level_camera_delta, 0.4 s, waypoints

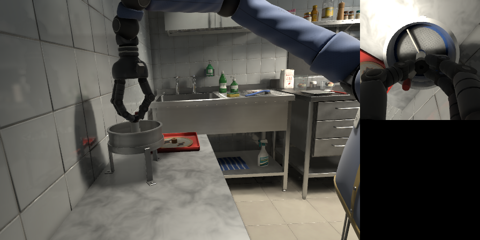R -153 128 693, 0 100 1, -86 0 -52, 16, tips 0 -20 176, 15 18 178, -15 19 177. Camera 1147, -1 22 98, 100 5 0

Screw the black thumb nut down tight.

R500500498499580500485t500518493i500488496m500488496
